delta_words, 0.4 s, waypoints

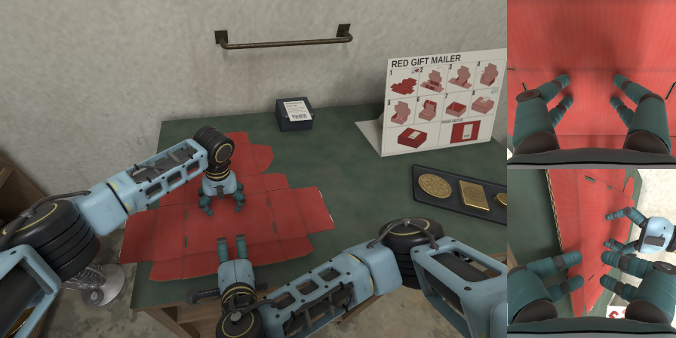R -46 537 231, -15 57 81, -10 -82 56, 21, tips 19 -18 109, 19 19 109, -19 19 109, -19 -18 108. L -84 576 388, 0 100 0, 99 0 16, 58, tips 19 37 131, 19 -37 131, -19 -37 131, -19 37 131. Base. Camera 593, 0 74 67, 100 0 0

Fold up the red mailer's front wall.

R left 1 down 1 away 7 tipaway 1 open 1t500499501i500500500m500500500r500499501 L down 10 near 1 tipaway 0 close 1t499500500i500499501m500501501r500500500 B500500500
